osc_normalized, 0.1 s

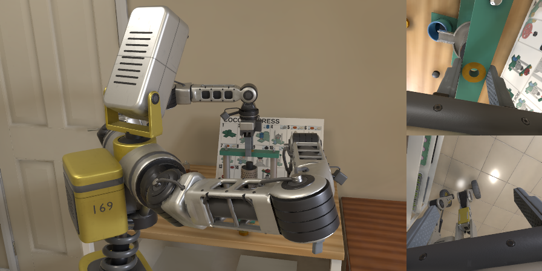R 329 -270 215, 0 0 -100, -7 -100 0, 110. L 527 264 215, 1 -1 -100, 64 77 0, 36. Base. Camera -223 -931 720, 41 86 -30, 90 -44 -3

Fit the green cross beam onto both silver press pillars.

[0.000, 0.000, 0.000, 0.000, 0.000, 0.000, -1.00, 0.000, 0.000, 0.000, 0.000, 0.000, 0.000, 0.13, 0.000, 0.000, 0.000]
